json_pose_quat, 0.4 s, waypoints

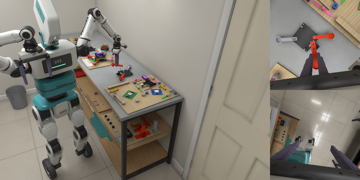R 318 -194 403, 0 0 -100, 0 -100 0, 128. L -5 618 116, -1 -1 -100, 59 -81 0, 17. Base. Camera 1452 -514 1020, -61 58 -54, 67 74 3
{"right": {"position": [0.318, -0.194, 0.403], "rotation": [0.000, -1.000, 0.000, 0.000], "gripper": 0.128}, "left": {"position": [-0.005, 0.618, 0.116], "rotation": [0.004, 0.951, 0.308, -0.009], "gripper": 0.017}, "base": [0.000, 0.000, 0.000]}

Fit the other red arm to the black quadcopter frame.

{"left": {"position": [-0.057, 0.641, 0.120], "rotation": [0.001, 0.962, 0.274, 0.000], "gripper": 0.000}}
